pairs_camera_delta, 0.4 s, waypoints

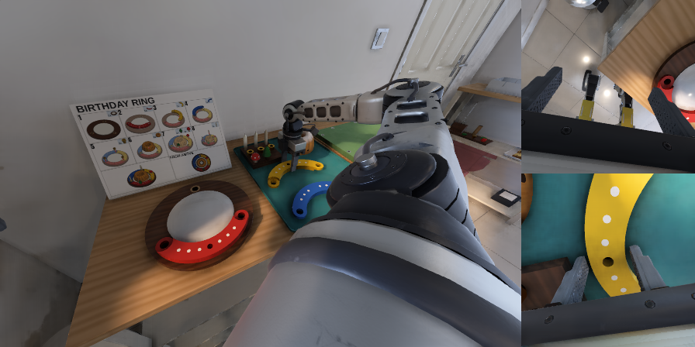R 110 -38 689, 0 77 64, 45 57 -69, 54. L -399 98 198, 0 77 64, 58 -52 62, 110. Base. Head -54 40. Camera 438, 0 -77 -64

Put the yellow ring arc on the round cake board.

R: position x=+0 y=+0 z=+0 rotation rx=+0.3 ry=-0.2 rz=+0.2 grip=-22 | L: position x=+0 y=+0 z=+0 | base forward=+0 left=+0 turn_left=+0.0
